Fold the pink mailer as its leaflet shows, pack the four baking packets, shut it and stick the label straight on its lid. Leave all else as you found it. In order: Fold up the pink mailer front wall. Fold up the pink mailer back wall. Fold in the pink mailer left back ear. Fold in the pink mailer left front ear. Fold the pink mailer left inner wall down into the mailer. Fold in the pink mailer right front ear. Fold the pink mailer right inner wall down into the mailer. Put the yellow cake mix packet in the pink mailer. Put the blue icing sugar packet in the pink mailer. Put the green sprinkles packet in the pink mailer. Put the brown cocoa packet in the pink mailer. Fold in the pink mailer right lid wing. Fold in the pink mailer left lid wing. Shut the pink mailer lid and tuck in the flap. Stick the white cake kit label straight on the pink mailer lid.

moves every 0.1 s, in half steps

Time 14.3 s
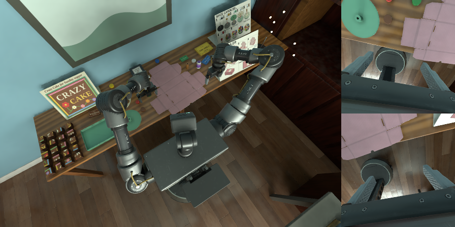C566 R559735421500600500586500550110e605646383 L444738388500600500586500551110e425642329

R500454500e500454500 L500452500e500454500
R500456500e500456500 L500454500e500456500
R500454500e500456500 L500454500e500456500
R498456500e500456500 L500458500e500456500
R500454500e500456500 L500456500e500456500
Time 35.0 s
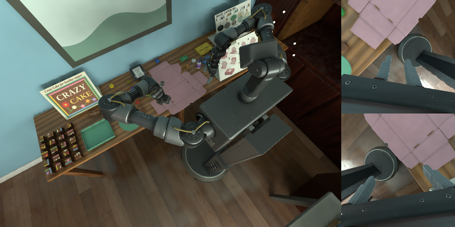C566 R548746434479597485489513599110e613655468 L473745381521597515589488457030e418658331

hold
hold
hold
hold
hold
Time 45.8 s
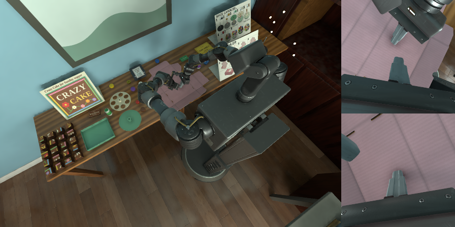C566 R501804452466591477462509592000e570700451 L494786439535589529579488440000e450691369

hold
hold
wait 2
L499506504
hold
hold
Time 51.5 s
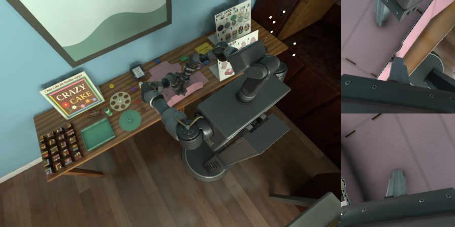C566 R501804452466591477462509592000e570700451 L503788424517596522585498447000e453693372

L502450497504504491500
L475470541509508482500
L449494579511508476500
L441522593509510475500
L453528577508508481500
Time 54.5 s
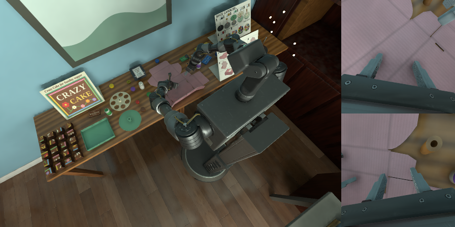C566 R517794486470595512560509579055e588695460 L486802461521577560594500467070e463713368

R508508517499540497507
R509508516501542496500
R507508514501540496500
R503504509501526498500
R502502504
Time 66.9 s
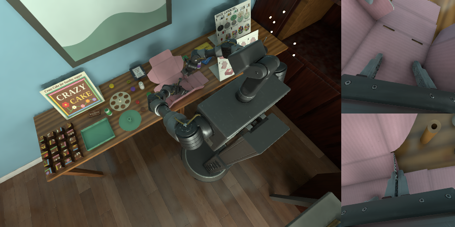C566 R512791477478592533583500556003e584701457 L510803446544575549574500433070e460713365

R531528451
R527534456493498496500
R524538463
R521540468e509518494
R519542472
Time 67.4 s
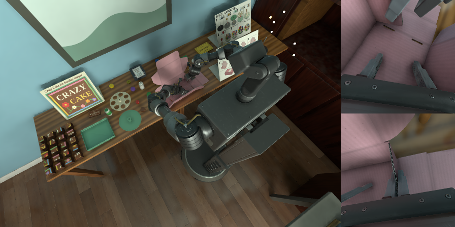C566 R518797468479593530582500557003e588705456 L510803446544575549574500433070e460713365

R512540479497500498500
R509540482
R507538490
R506536492
R503532495
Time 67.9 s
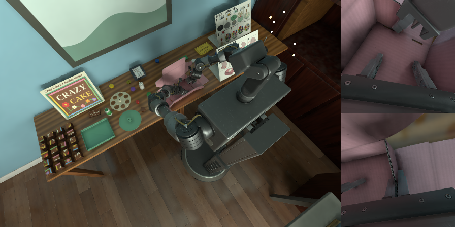C566 R520803464480593530582500557003e589708455 L510803446544575549574500433070e461713365

hold
hold
L482492495490492501497
L467468488483486501500
L447458482475478498500
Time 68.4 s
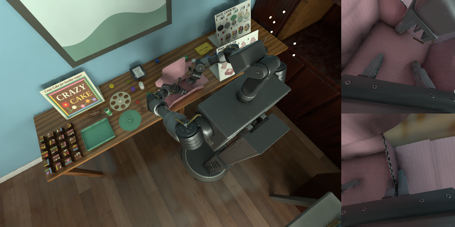C566 R521804464480593530582500557003e589709454 L507801445542577547577497436067e457711365

L437464475471476497497
L431474471467474495500e462458496
R500516500 L431474471467472495497
L428478471468470493500
L422482469473470494497
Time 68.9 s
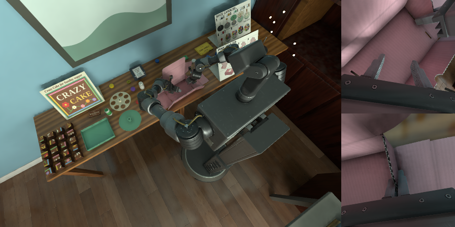C566 R521804464480593530582500557003e589709454 L491793437536586535589480458061e447701362

L411486464478466493500
L401490460486462493497
L397494460488460492500e444490441
L397496460490460493497e448488441
L397494463490460493500
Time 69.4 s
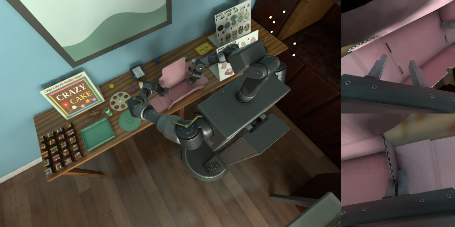C566 R521804464480593530582500557003e589709454 L468790427531589535595470491052e435698350

L397498460490460493504
L397496460490460493500
L403496462492462494500
L435498476493474496500
hold
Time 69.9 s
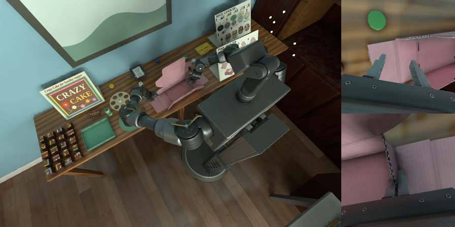C566 R521804464480593530582500557003e589709454 L445788417524590537591466523056e426697337

hold
hold
hold
hold
hold
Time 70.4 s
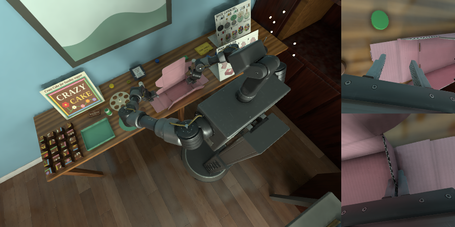C566 R521804464480593530582500557003e589709454 L445788417524590537591466524056e427697337

L498502503
L493504507500498500503
L468512534499490494500
L445522564498480489500
L451528580498474489500
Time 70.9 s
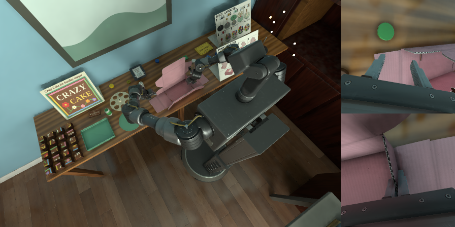C566 R521804464480593530582500557003e589709454 L438791425525589538587462532059e430698343

L476528575497474491500
L515522546497480493500
L542518516501486498497e505514496
L559516480503492507500
L567514461503494514490
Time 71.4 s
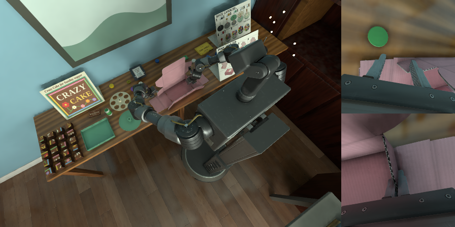C566 R521804464480593530582500557003e589709454 L445795430521589541582461543049e437703349

L578512466500494522500
L585510485497494527491
L588506508493492529500
L584500529492490531490e554506570
L576496551493490529500e573500589
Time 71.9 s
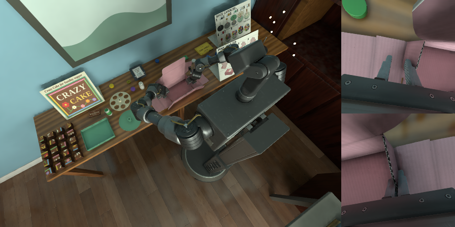C566 R521804464480593530582500557003e589709454 L465796429497592538585482550029e439707350

L563496568495492526491e586498594
L542498578496496517500e587496582
L525500577497498508500e578496567
L511500555e550494543
hold
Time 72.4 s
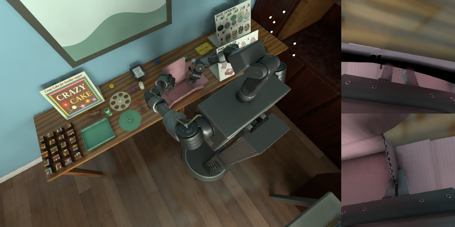C566 R521804464480593530583500556003e589709454 L473796444486592536584492553020e457706368

hold
hold
hold
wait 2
L497500498498502499490
L496484471488510497500
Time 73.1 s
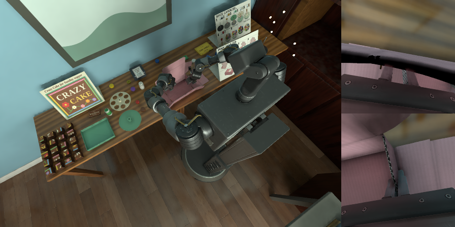C566 R521804464480593530583500556003e589709454 L473795444487592536585492553020e457706368

L491468441478520493487
L483450436477526487500
L477446441479532481494
L488450435483536482500
L510462417487540487500e439470454
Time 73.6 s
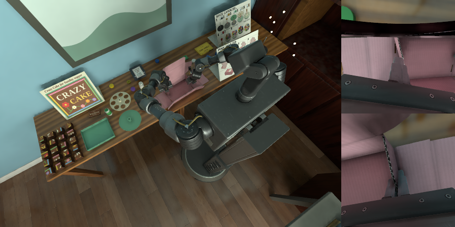C566 R521804464480593530583500557003e589709454 L470784430503597523594489534000e444697362

L531476400491542492500e445482449
L541482395493542496500e455488453
L556494395494540501500
L566502402497540508500
L565516414499536512500
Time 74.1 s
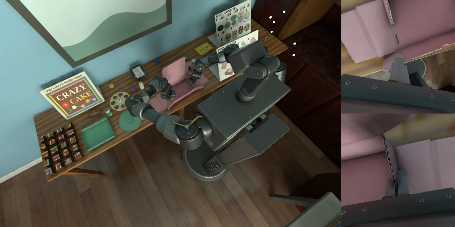C566 R521804464480593530582500557003e589709454 L481780405510598516599490501000e434696351

L556530427499530516500
L533554457497518522500
L507572486497508527500
L472572503499496523500
L445558507502488516500e506518494
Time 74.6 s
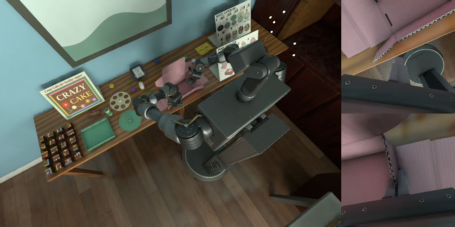C566 R521804464480593530583500556003e589709454 L487792395494599514599507488000e442704355

L423532521503480507500
L415510541502478501500
L429502570502476497500
L455504588501476496500
L492508598497478493500
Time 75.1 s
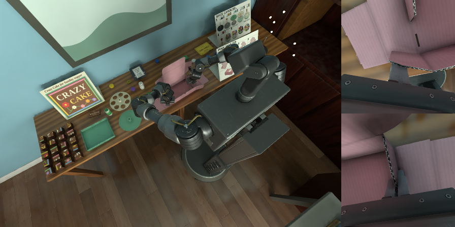C566 R521804464480593530583500556003e589709454 L470797407490599514599509506000e441703355

L525508596494478491500
L559510581491476489500
L582512557488476489500
L593514523489476491500e580512549
L580508498492480494500
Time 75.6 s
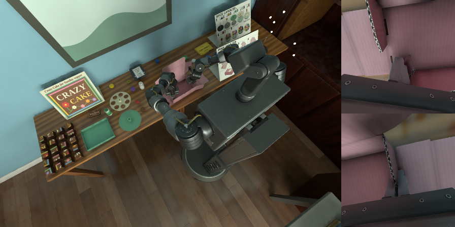C566 R521804464480593530583500556003e589709454 L484799423497600505597502525000e461705371

L522482496498486499500
L461454505502490501500
L433428503504492501500
L438422488503492499500e428438481
L432436479502492501500e426428477
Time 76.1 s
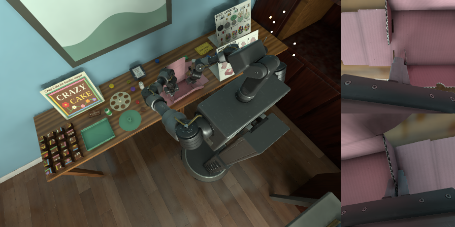C566 R521804464480593530583500556003e589709454 L480787421497600506594501535000e453699369

L416458475500490500500e431440471
L401482475500488500500e437468458
L395496473498486499500e445484453
L396512472498486499500e453496454
L401524468497486498500e461502457
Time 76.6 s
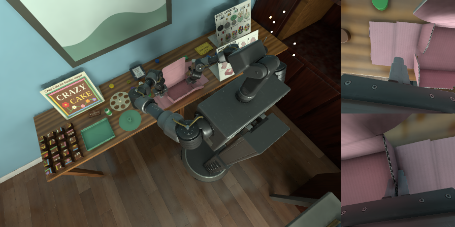C566 R521804464480593530583500556003e589709454 L457782414496600506590501544000e439690360

L409540463495486497500
L416550460492486497500
L418558457492486497500
L425554462494486498500
L448538473496490499500
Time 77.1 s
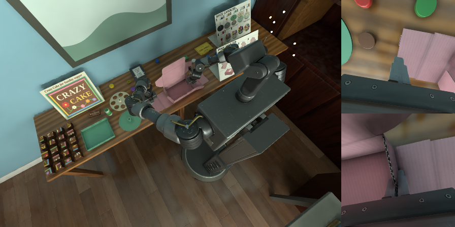C566 R521804464480593530583500556003e589709454 L436794404498600500584502555000e434695351

hold
hold
hold
hold
L498502503
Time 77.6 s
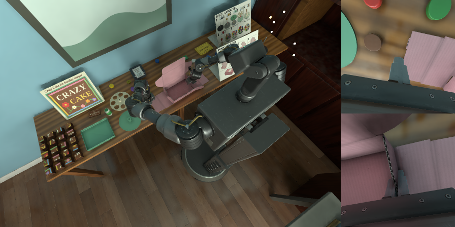C566 R521804464480593530583500556003e589709454 L434795403498600499583502556000e434696351

L498502506
L497504508
hold
hold
hold
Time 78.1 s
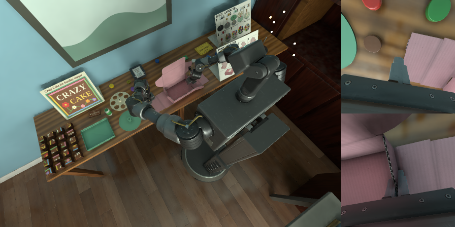C566 R521804464480593530583500556003e589709454 L434796403498600499583502556000e435696352

L501528503498502499500
R500518500 L502552504
R500520500 L505558503499502497500
L502538504
L501520506
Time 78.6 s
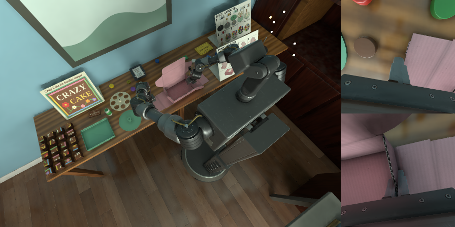C566 R521804464480593530583500556003e589709454 L434804403499600499584501555000e439702354

L506510506
L506504509
L504502508
L504502508
L506500506
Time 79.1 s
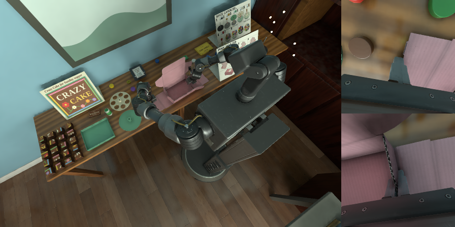C566 R521804464480593530583500556003e589709454 L436805404499600499584501555000e441702355

L506492506501500498500
L507484507504500493500
L508474510512502486500
L511470512520502477500
L516470516526502472500
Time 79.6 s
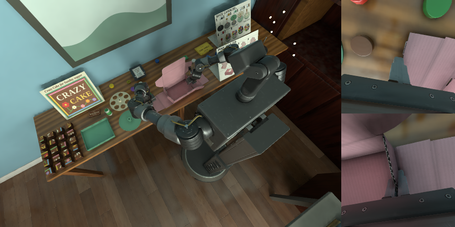C566 R521804464480593530583500556003e589709454 L436801405506600506583492555000e435700349

L521472519529502471514
L529470524532502471507
L536466529533504472519
L548462537537506474500
L548464537536506478530
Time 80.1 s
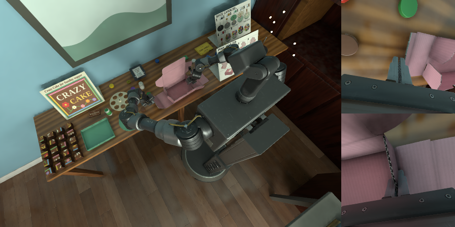C566 R521804464480593530583500556003e589709454 L442792409527591530579461547009e427701333

L542460535536506478500
L539466531536508478537
L547480531538510482500
L557496533538510487527
L568510538529508488500e521540494
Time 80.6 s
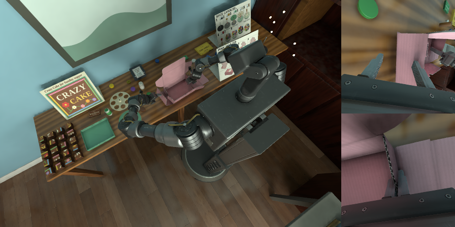C566 R521804464480593530583500556003e589709454 L453785417542573554574438526074e426707323

L577514547519506489495e527536521
L583508553511506491500
L583498553504504493484
L571494548496498507500
L554500538487490520500
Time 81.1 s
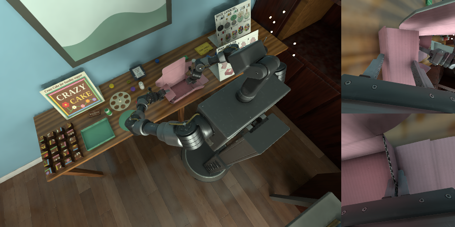C566 R521804464480593530583500556003e589709454 L471785428547566559572432518063e432714330

L534506525483488529500
L516512513483486532495
L504514508482486534500
L501516506483486537500e518484548
L501516506483486537500
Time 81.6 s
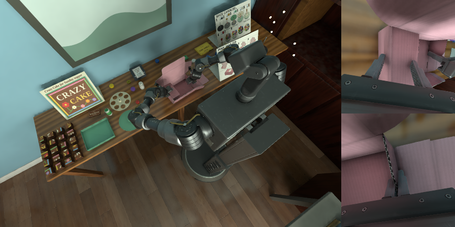C566 R521804464480593530583500556003e589709454 L476787431520582553583457535058e436712341

L499520504482484534500
L498524503483486529500
L498532503484490523497
L496542502486492522500
L496552499484490520500
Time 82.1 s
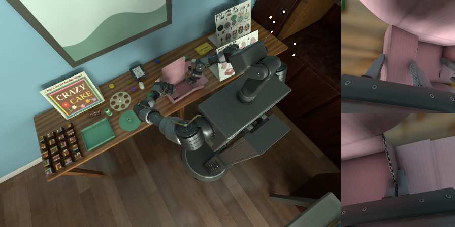C566 R521804464480593530583500556003e589709454 L477789431498589545586479546058e443710351

L496570499479488527500
L494586501474486531500
R496508509498500499500 L496508509498500499500
L496506509503504492500
L493512510499504497497
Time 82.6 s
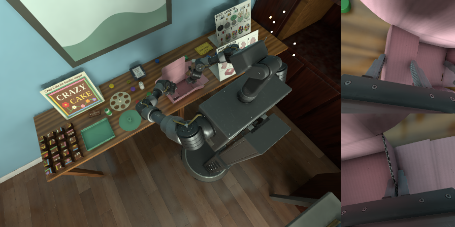C566 R521804465481594529583500556003e589709454 L477788432493590543585482550057e445711352

hold
hold
R498508499 L499512502
hold
R498510499 L497516501
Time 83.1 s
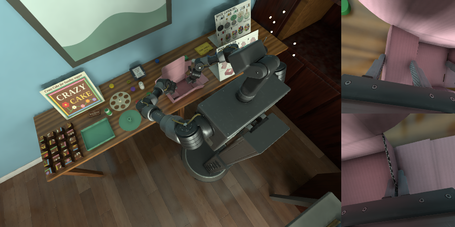C566 R521804465481594529583500556003e589709454 L477789433491590542585486550057e446711355

R498514499 L498520499
R498518499 L498522499498500499500
R498522499 L498526499
L498530499496502499500
L498532499e508504506
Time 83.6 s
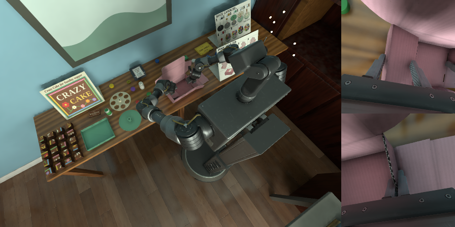C566 R521804465481594529583500556003e588709454 L477789433491590543585484550057e446711354

L498536499
L498538499493500503500
L498540499492500504500
L497542498491500506500
R498522499 L498544499491500506500
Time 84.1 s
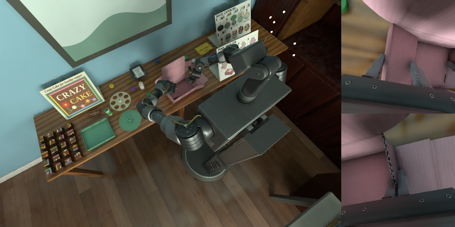C566 R521804465481594530583499556003e588709454 L477790433491590543585484550058e447711355

L498546499491500506500
L497546498491500506500
hold
L497544498
hold
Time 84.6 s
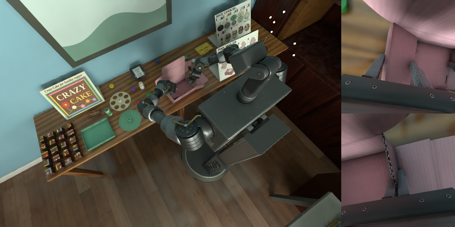C566 R521804465481594530583500556003e588709454 L477791433490590542585486551058e447712355

hold
hold
hold
hold
hold
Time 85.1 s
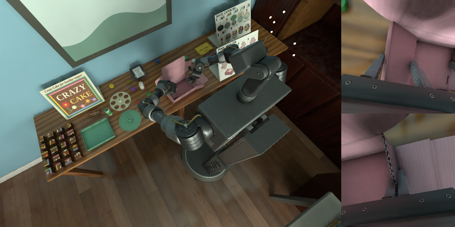C566 R521804465481594530583500556003e588709454 L477792433489590542585487551060e448712355

R498522499
L495536497492500504496
L495536497
L495536497492498504500
L495538497
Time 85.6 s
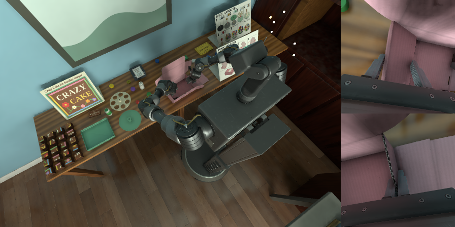C566 R521804465481594530583500556003e588709454 L477793433488590541585488552059e449712356

L495538497492498504500
L495540497
L495540497489500505500
L495540497489500505500
L495540497
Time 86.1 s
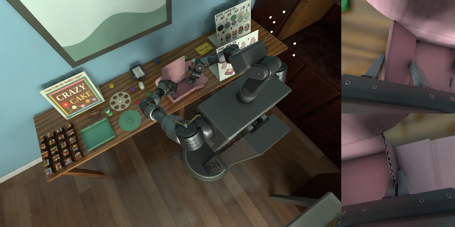C566 R521804465481593530583500556003e588709454 L477793433486591540584490553059e450713357

L495540497492500504500
L495540497492500504500
L495540497491500506500
L495540497
L495540497491500506500
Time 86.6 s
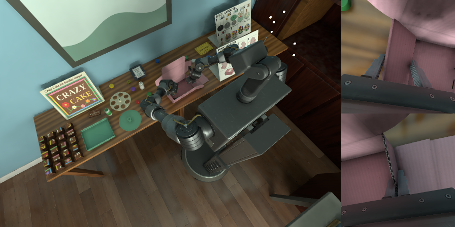C566 R521804465481593530583500556003e588709454 L477795433484591539584492554059e451713358

L495542497489498505500
L495542497489498505500
L495542497489498505500
L495542497491500506500
L495542497491500506500
